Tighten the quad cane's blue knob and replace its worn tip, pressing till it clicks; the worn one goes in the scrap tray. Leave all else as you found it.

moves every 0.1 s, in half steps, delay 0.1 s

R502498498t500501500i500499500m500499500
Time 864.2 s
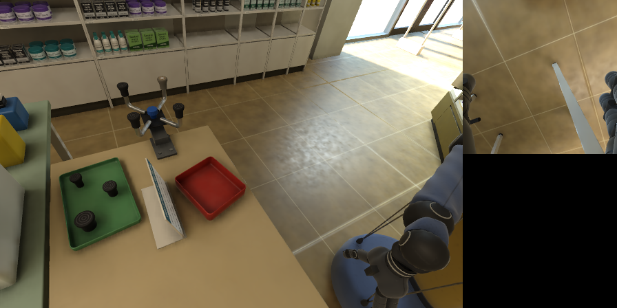C546 R601673297500600500503500400152t500408677i515590678m485590678e700613381

R496492506506490502500t500509500i500491500m500491500
R488482520514476504500t500512500i500488500m500488500
R475466542528454510500t500511500i500489500m500489500
R465450561540432513500t500509499i500490499m500490499
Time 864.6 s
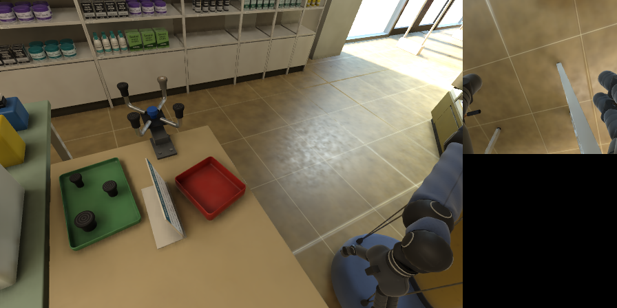C546 R599671300497600506514506401139t500418677i515580679m485580679e697613384

R455442575550418515500t500507500i500496500m500496500
R453438581552414515500t500506500i500496500m500496500
R455438581554414515500t500499501i500497500m500497500
R455438583554414515500t500509502i500487501m500487501
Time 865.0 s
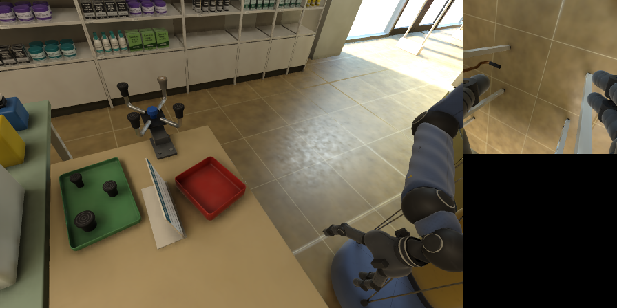C546 R590659316473591532561541433124t500427677i515573678m485573678e676609402

R455440583554414513500t500501500i500498500m500498500
R455440585554414513500t500507500i500495500m500495500
R457442583550418513500t500498498i500505499m500505499
R457446577540428509500
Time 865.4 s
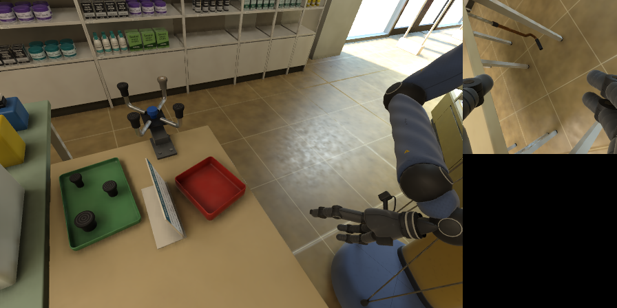C546 R581648331444574537577563491115t500430678i515567679m485567679e656597426

R457446575530440504500t500497499
R455442579512454496500e444408619
R455440579496466488500e462408621
R465450563492478486500e472418598
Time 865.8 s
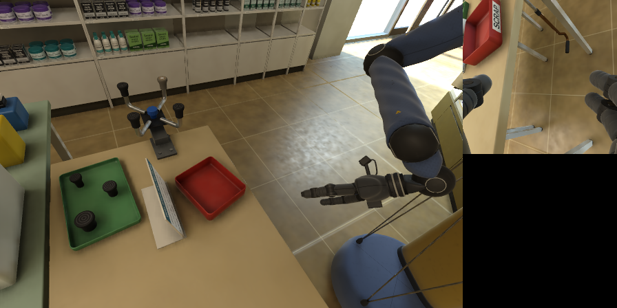C546 R570635350427565520567563539119t500428677i515570678m485570678e637577451

R475464544494484488500e465420571
R481472534494486490500e453404559
R478470532494488490500e441384561
R477470538494488490500e449370569
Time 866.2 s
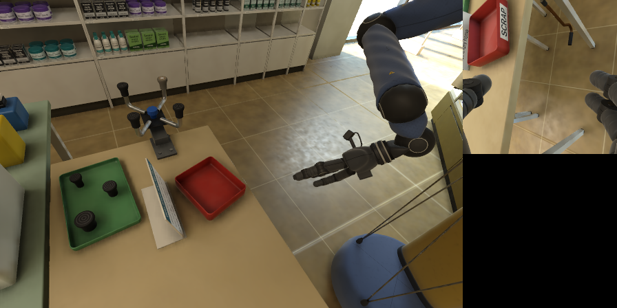C546 R565628359430571508566561544120t500428677i515571678m485571678e629559467

R477466542494484488500e463366577
R475462548494482488500e485376584
R473460548492482488500e509396584
R467454559490478486500e532400595
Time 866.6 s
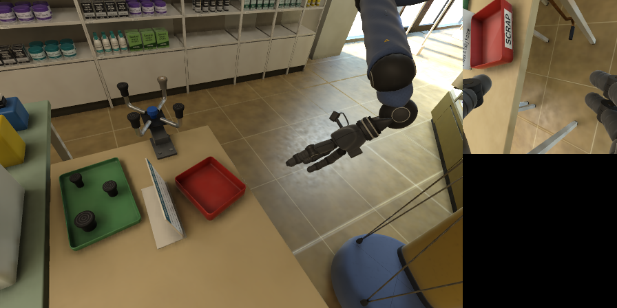C546 R559623368434575498565558549120t500428677i515571678m485571678e621535481

R457442573490472484500
R451434583488468482500
R447432587486468482500
R447432587486468482500
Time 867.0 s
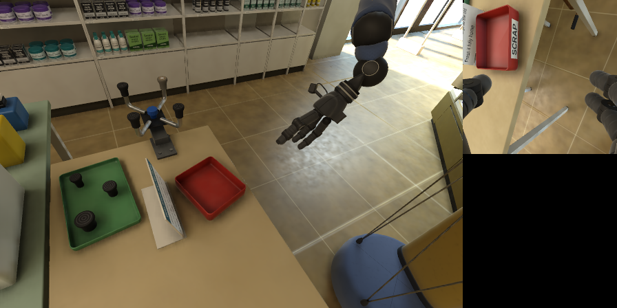C546 R552613381443581484562555557120t500428677i515571678m485571678e629516500

R445432587486466482500
R445432585500458480500
R445430583520446482500
R445430579532438482500e446420473
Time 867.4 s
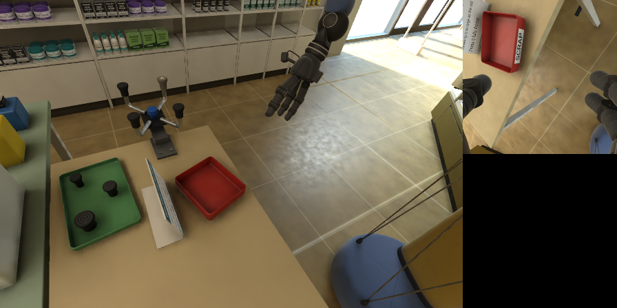C546 R540599400462586467550549571120t500428677i515571678m485571678e638502512

R445430579538436481500e429416455
R445430581540436483500
R447430581540436483500
R453432575538440483500
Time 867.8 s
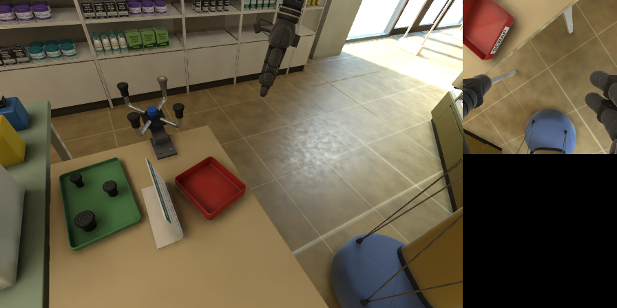C546 R529587418485596478515524596120t500428677i515571678m485571678e627486506

R455434567536444483500
R465450553530456488500e437434427
R477466532522472492500e453438441
R490480518514486496500e473458464
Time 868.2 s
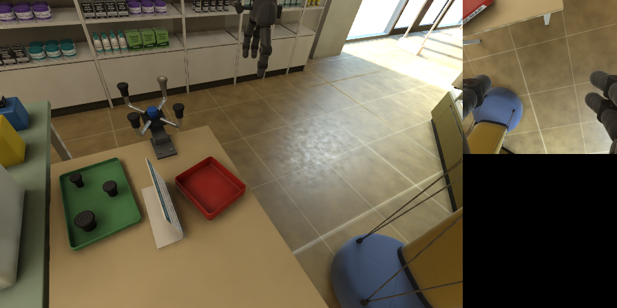C546 R521576432498600496481504598120t500428677i515571678m485571678e614471492

hold
hold
R502496498502500500500
hold
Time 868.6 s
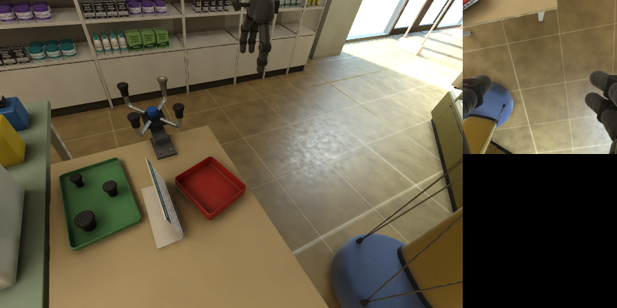C546 R520575433500600500477500597120t500428677i515571678m485571678e611465489

B502499501
B505497502
B510494504
B515492506
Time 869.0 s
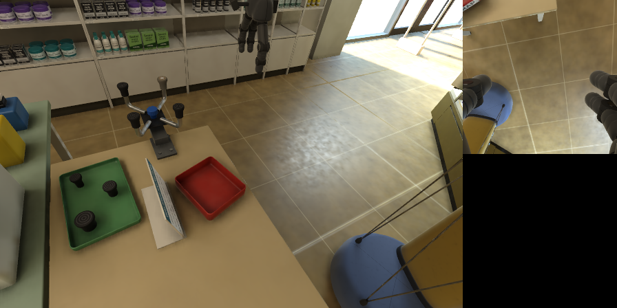C546 R519574433500600500476500597120t500428677i515571678m485571678e609465488

B521489508
B525486509
B530484511
B534482513
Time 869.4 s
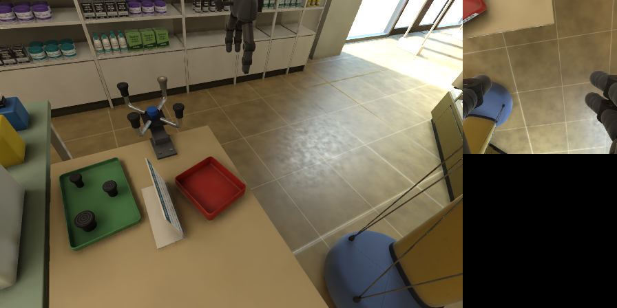C546 R506575432500600500474500597120t500428677i515571678m485571678e598466489

B537480515
B540478516
B543477517
B546476518
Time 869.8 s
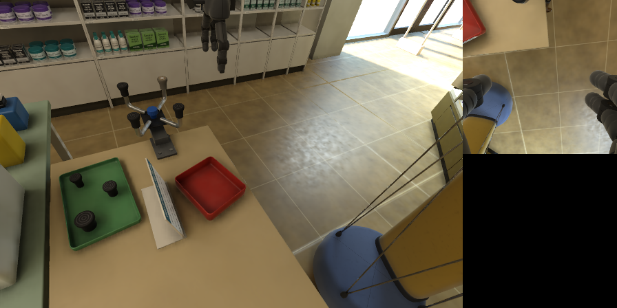C546 R487575430500600500470500595120t500428677i515571678m485571678e577465491

B548475518
B549474518
B549474519
B549474519
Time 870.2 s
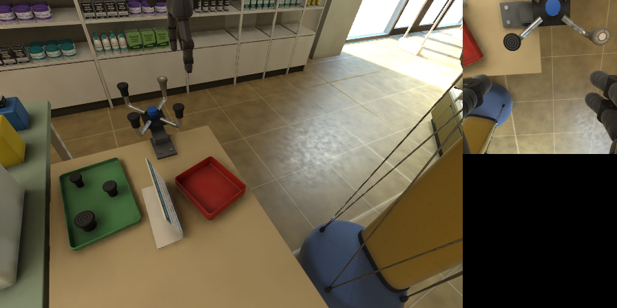C546 R466575427500600500466500594120t500428677i515571678m485571678e549465492

B548475519
B547475519
B545476518
B543477516
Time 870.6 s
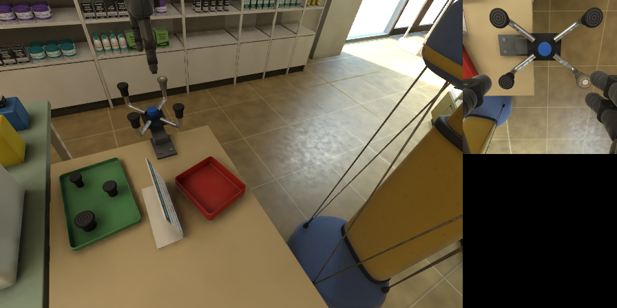C546 R438575421500600500460500592120t500428677i515571678m485571678e521465491

B541479515
B537480515
B533482513
B529484511
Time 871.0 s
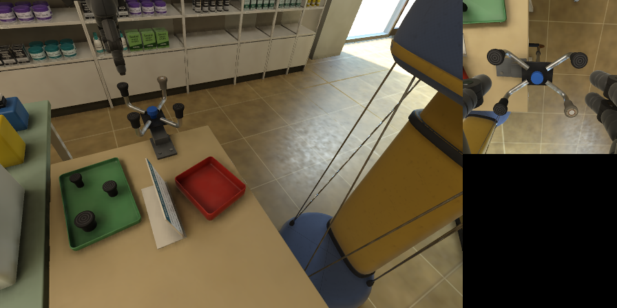C546 R421575416500600500456500590120t500428677i515571678m485571678e498465489

B525487510
B520489508
B515492506
B510495504
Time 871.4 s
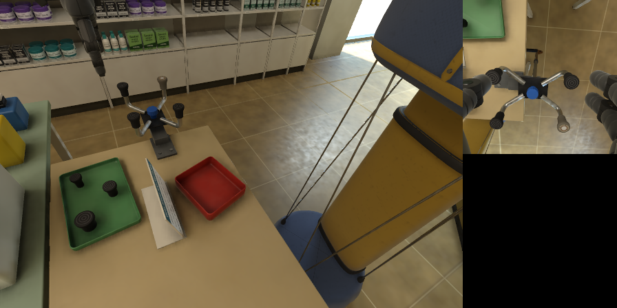C546 R408575412500600500454500589120t500428677i515571678m485571678e483465488

B505497502
hold
hold
hold
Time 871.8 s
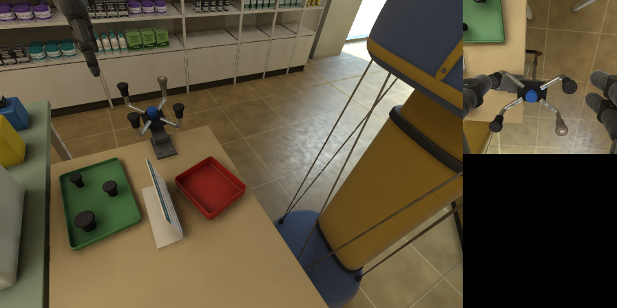C546 R405574411500600500453500588120t500428677i515571678m485571678e479465487

hold
hold
R512504503t500509500i500493500m500493500e501494502
R525512506t500514500i500488500m500488500e506482510
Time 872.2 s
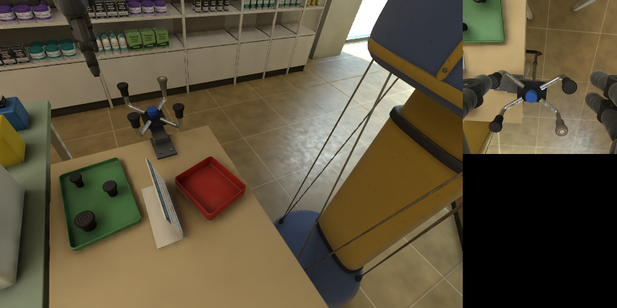C546 R405575411500600500453500588120t500428677i515571678m485571678e479465487

R536518511500498500500i500488500m500487500e509476514
R540522512i500487500m500487500e507482512
R540522512500498500500i500488500m500488500e509482514
R538524511500498500500t500502500i500488500m500488500e509484514
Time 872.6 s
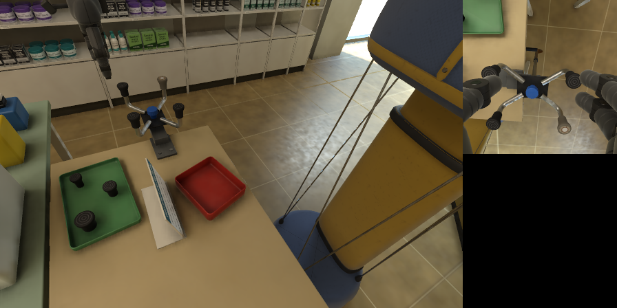C546 R412579414500600500452500588092t500442677i515556678m485556678e481460490

R538524511t500505500i500488500m500488500e508496516
R538526511500498500500t500508500i500488500m500488500e508510518
R538526511t500509500i500488500m500488500
R536528513500498500500t500511500i500490500m500490500
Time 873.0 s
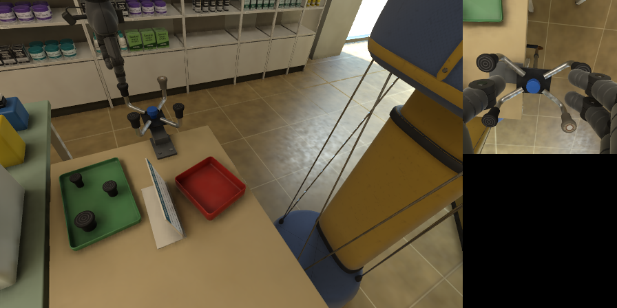C546 R419585416500600500451499587072t500447677i515542678m485542678e483458494

R536528513t500512500i500495500m500495500
R535530508498498500500t500512500i500496500m500497500
R533532508498498500500t500503500i500497500m500497500
R531534509500498500500t500511497i500488498m500489498
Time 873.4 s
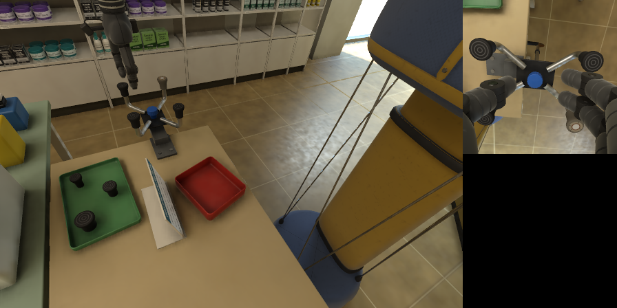C546 R426592419500600500450500587051t500461677i515534678m485535678e485462498

R529536507500498500500t500503500i500499500m500499500e503532511
R527538507500496500500t500513497i500492498m500493498e505536514
R523538508t500499501i500505501m500505501
R521538505500498500500
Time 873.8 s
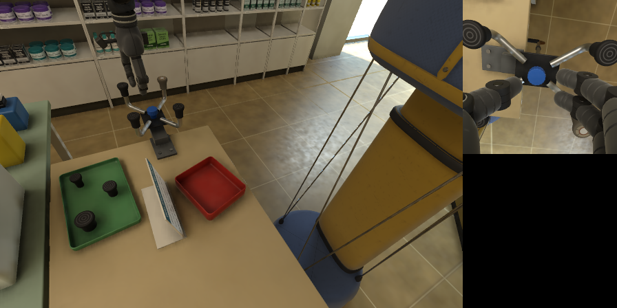C546 R430599421500600500448500586040t500467676i515529677m485529677e486467502

R519538505500498500500i500506501
R519540505500496500500
R517536504
R512526501
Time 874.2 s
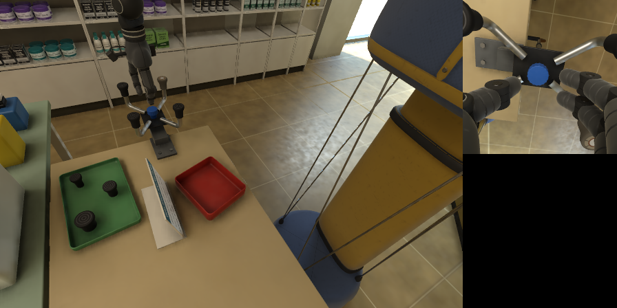C546 R434609422500600500446500584045t500465676i515533678m485533678e486472502

R508514500
hold
hold
hold
hold
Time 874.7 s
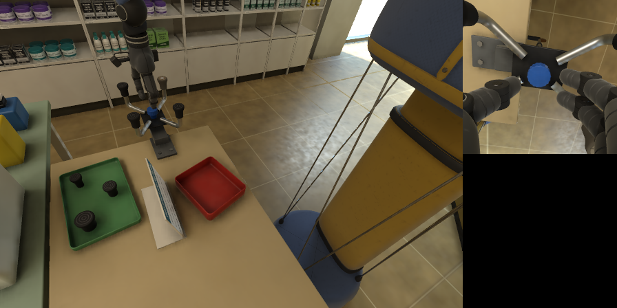C546 R435612422500600500446500584045t500465676i515533678m485533678e487474503

hold
R505496497
R505494497
hold
R502496499
hold
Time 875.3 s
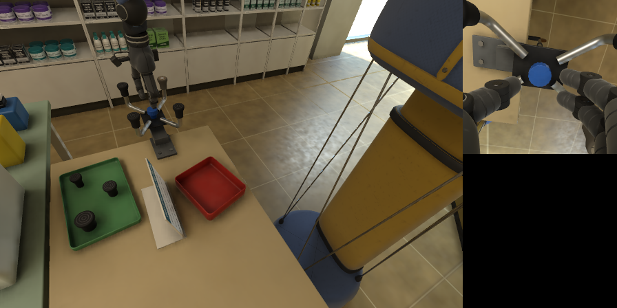C546 R436612422500600500446500584045t500465676i515533678m485533678e487474503

R502500499500498500500
R502510499500492500500
R502522499500486500500
R504538499500478500500
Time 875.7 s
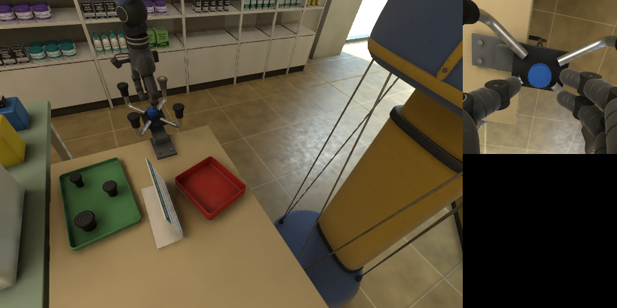C546 R436614422500600500443500582045t500465676i515533678m485533678e486474502

R504546499500474500500t500503500i500496500m500496500
R504540499500478500500t500504500m500495500
R502524499500486502500t500504500i500495500
R502510499t500504500i500496500m500495500e496504493
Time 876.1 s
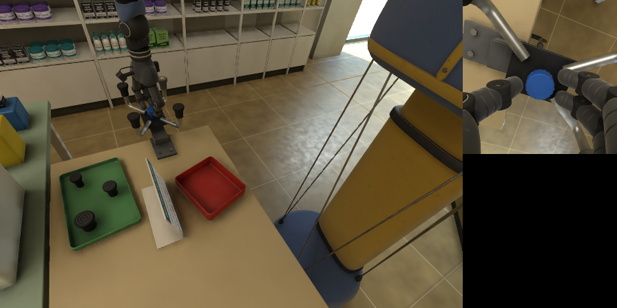C546 R436623422501600500431501572039t500468676i515530678m485530678e485478500

Rt500504500i500496500m500495500
Rt500504500i500496500m500495500
Rt500501500i500496500m500495500
Rt500499500i500496500m500495500
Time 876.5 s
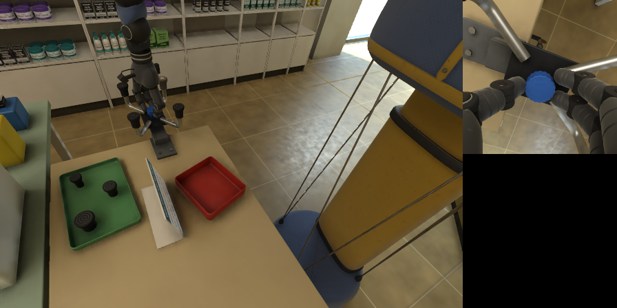C546 R436624422500600500430500571031t500472676i515526678m485524678e485478499

Ri500496500m500495500
R502496499500502500500i500496500m500501500
R502496499500524500500i500496500m500501500
R503496497500550500500i500501500m500499500
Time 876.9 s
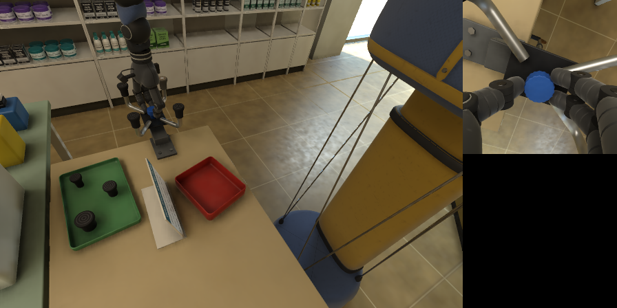C546 R436624422500600500431500573030t500470677i515522678m485523678e485478499

R505496497500576500500t500511497i500493497m500490497
R506498499502592500500t500523492i500484494m500480493
R504498499502600500500t500531486i500476490m500472489e505526505
R504496499500602502500
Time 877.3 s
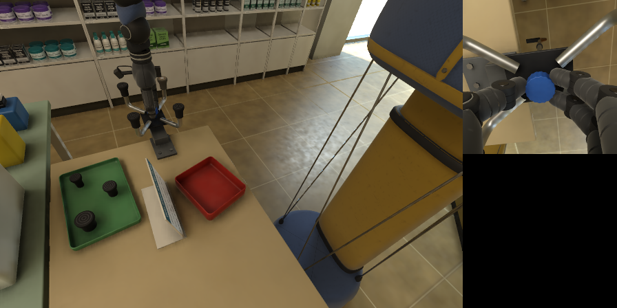C546 R435624422500600500481500598025t500474676i515521677m485522678e486482501

R504496499500602502500t500530487i500476490m500473489
R504496499500602500500t500529487
R504496499500602500500e505522503
R505496497500602500500
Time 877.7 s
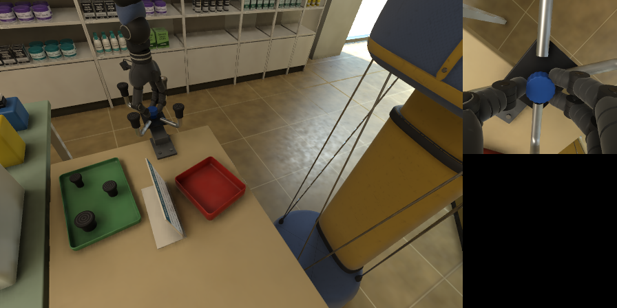C546 R435624422500600500544500590024t500474675i515520677m485521678e487487503

R505496497500602502500
R505496497500602502500
R505496497500600500500e505524503
R505496497500600500500
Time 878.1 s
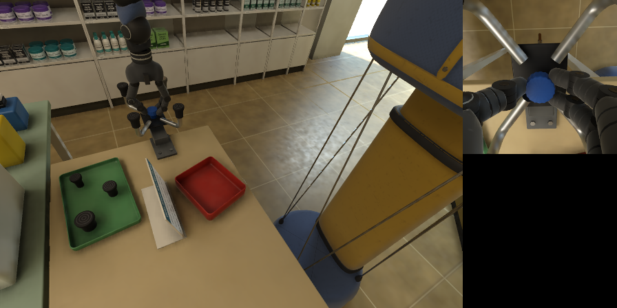C546 R436624423500600500596500529024t500474675i515520677m485521678e489492505

R503496497500602500500
R503496497500602502500e505520503
R503496497501602502500
R503496497502602500500
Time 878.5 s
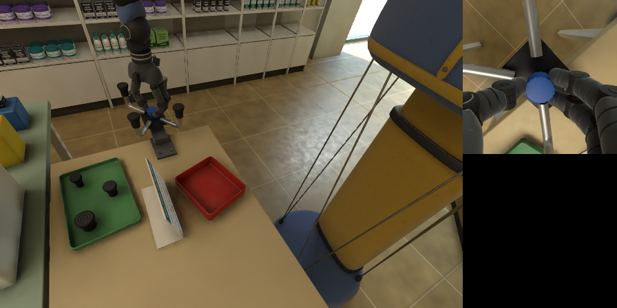C546 R436624423500600500591500458024t500474675i515520677m485521678e490496506

R503496497500602500500
R503496497500600502500e505518503
R503496497500600502500
R501496496500602500500
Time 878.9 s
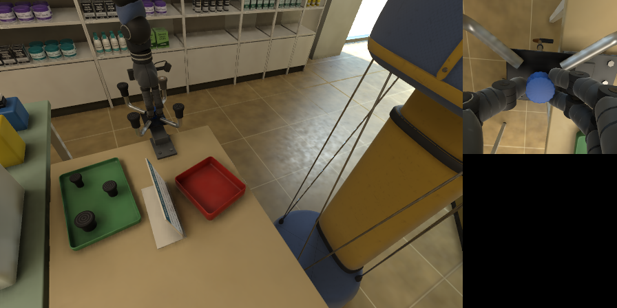C546 R436624423500600500539500408024t500474675i515520677m485521678e492500507

R501496496500602500500e504520499
R501496496502602500500
R500496498502602500500
R500494498501602502500e502514499
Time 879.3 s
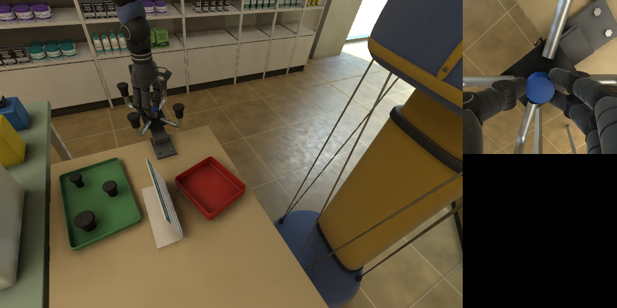C546 R436624422500600500468500405024t500474676i515519677m485521678e493503507

R502494499501600502500
R500494498500600500500
R500494500500602500500
R502494500500602500500
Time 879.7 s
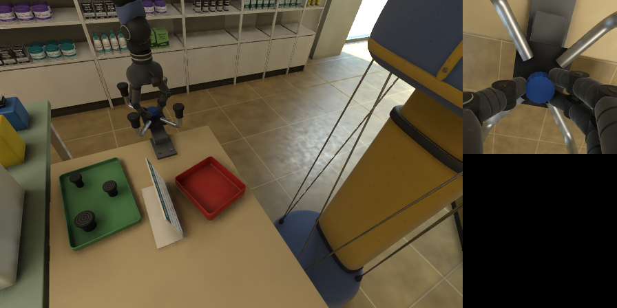C546 R436624422500600500413500451024t500474676i515519677m485521678e494507507

R502494500500596500500e500506498
R502494500500580500500e493484496
R502494499502556500500
R502494499502528500500
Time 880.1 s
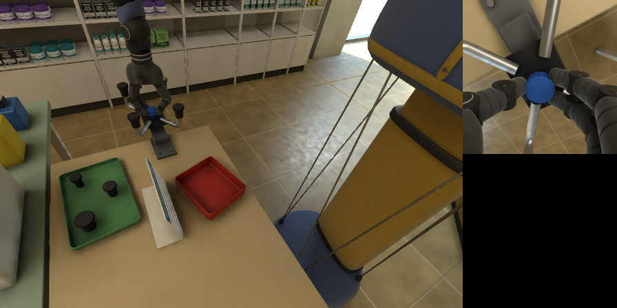C546 R436624422500600500401500512024t500474676i515519677m485521678e494507508

hold
hold
R504494501500496500500t500526489i500480492m500477491
R504494501500492500500t500511496i500492497m500490497
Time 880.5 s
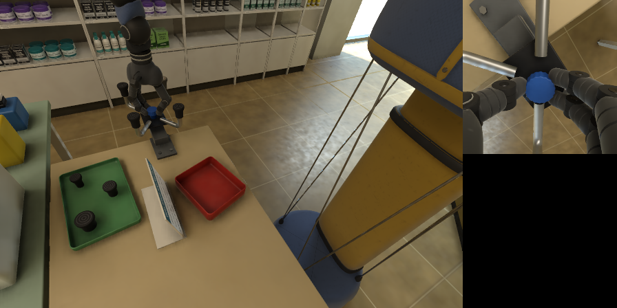C546 R436624422500600500402500519024t500474676i515520677m485521678e494507507

Rt500499500i500501500m500501500
Rt500498500i500502500m500502500
Rt500497500i500503500m500503500
R502496499500496500500t500497500i500503500m500503500
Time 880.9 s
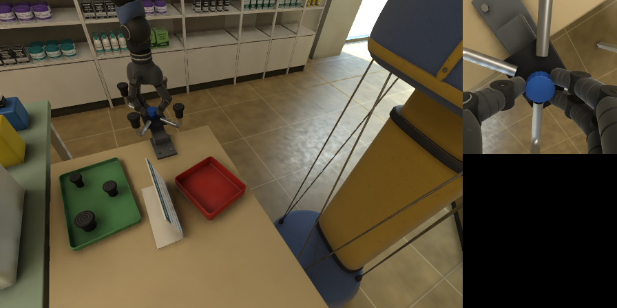C546 R436624422500600500401500516029t500471676i515522678m485523679e494507507

R502498499500472500500t500492500i500511500m500511499e495488497
R502498499500446500500i500512500m500510499e485464492
R502496499500420500500t500497500i500508500
R502494499500404500500m500503500e489472493
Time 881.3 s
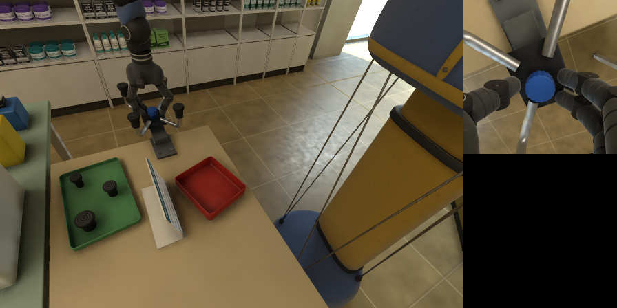C546 R436624422500600500400500497043t500465676i515530678m485531678e493503507

R504496499500398498500
R502496499500398500500
R502498499500398500500e493486494
R502496499500398500500
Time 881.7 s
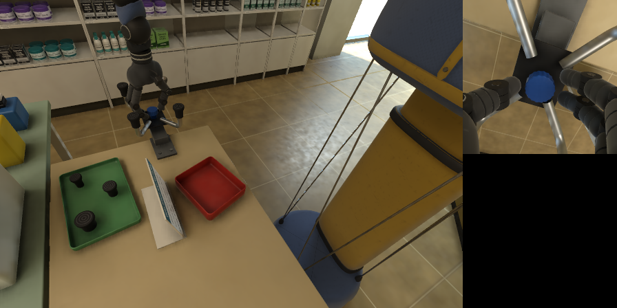C546 R436624422500600500433500426046t500465676i515534678m485534678e491499506

R502496499500396498500
R504498499500396498500e492482492
R502496499500398500500
R502496499500398500500
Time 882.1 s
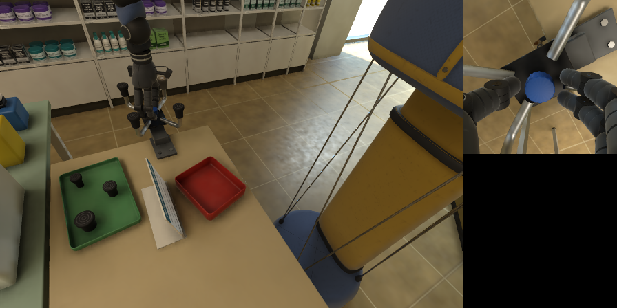C546 R436624422500600500501500400046t500465676i515534678m485534678e490495505

R502496499500400500500
R502496499500404500500
R502498499500408500500
R502498499500404500500
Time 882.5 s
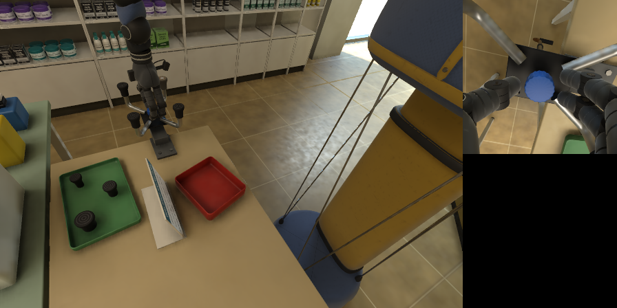C546 R436624422500600500566500425046t500465676i515534678m485534678e489491504

R500496498500400500500
R502496499500398500500e492480490
R502496499500398500500
R502496499500396500500
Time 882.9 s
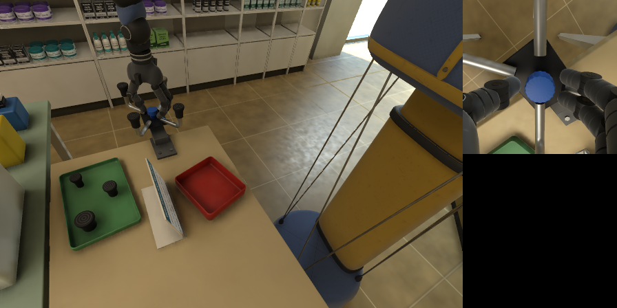C546 R436624422500600500599500487046t500465676i515534678m485534678e488488503

R504498499500396500500e492480490
R502496499500396500500
R502496499500398500500
R502496499500398500500
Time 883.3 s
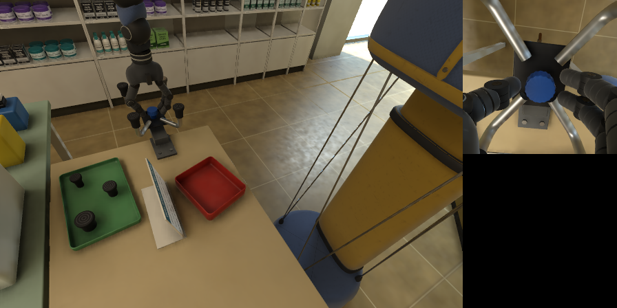C546 R436624422500600500581500558046t500465676i515534678m485534678e486483501

R504496499500398500500e490476483
R502496499500396500500
R503496497500396500500
R502496499500398500500t500504500i500496500m500495500
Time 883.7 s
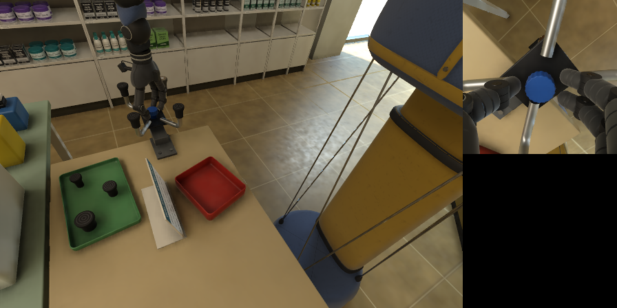C546 R436624422500600500520500598046t500465676i515534678m485534678e484477499

R502496499500398500500e490474481
R502496500500404500500i500496500e493486488
R502496499500416500500t500503500i500496500m500496500e499506498
R504498499500440500500t500503500i500496500m500496500
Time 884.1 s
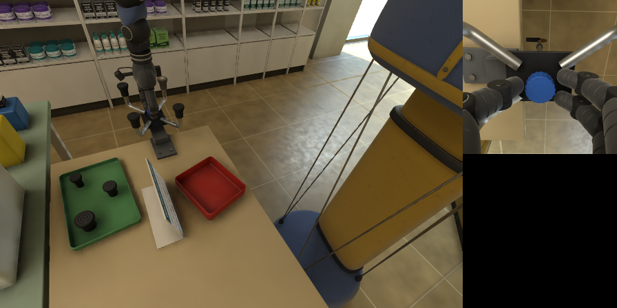C546 R436624422500600500452500588038t500469676i515530678m485530678e483472496

R504498499500470500500t500503500i500496500m500496500
Rt500503500i500496500m500496500
R502496499t500503500i500496500m500496500
Rt500498500i500496500m500496500
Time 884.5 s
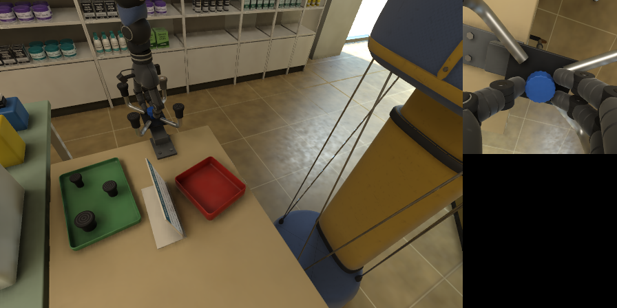C546 R436624422500600500435500576031t500472676i515525678m485525678e483473496

Ri500496500m500496500
R502496499500512500500i500496500m500501500
R502496499500538500500t500505499i500498499m500497499
R502498499500566500500t500518495i500489496m500488496
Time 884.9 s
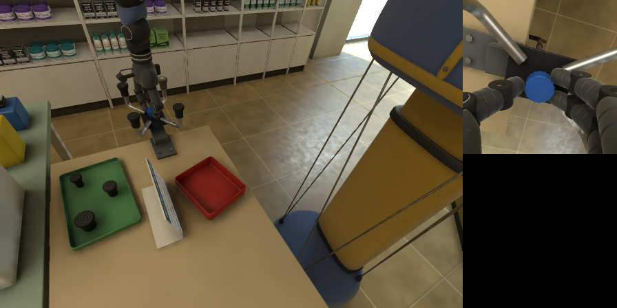C546 R436624422500600500440500580030t500470676i515522678m485523678e483473496

R504498499500586500500t500529489i500481492m500478492
R504496499502598500500t500530487i500478491m500476490
R504496499502602500500t500530487i500477491m500475490
R504496499500602502500e506526510
